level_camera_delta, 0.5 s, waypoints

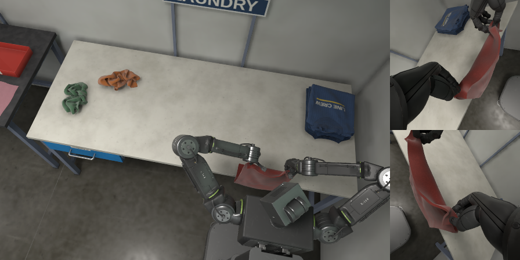R 492 1395 477, 6 97 -25, -24 25 94, 1, tips 13 37 102, 19 50 105, 3 53 106, -11 45 102, -23 46 92. L 303 1366 513, -15 97 -21, -56 -26 -78, 0, tips 14 -38 102, 13 -52 106, 3 -48 106, -10 -43 103, -23 -45 92. Base. Camera 2467, 2 89 45, 100 -2 0

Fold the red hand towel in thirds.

R509577543513500504499t503519489i498484493m501490496r500499500 L510580552512500492500t502480490i503520492m501508496r500499500l500499500 B500500500
